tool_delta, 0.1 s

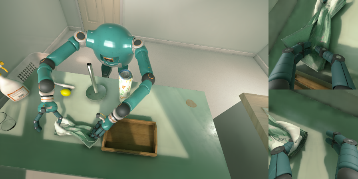R -410 716 240, 6 66 -75, -94 -21 -26, 68, tips 0 -43 146, 12 43 147, -12 43 147. L -165 733 223, -71 62 -34, -10 40 91, 10, tips 0 14 145, 12 -14 147, -12 -14 146. Camera 1511, 8 80 60, 100 -10 0

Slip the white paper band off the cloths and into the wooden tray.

R488527498499499500486t500512499i500500500m500500500 L478509512498497500512t500514504i500500500m500504499
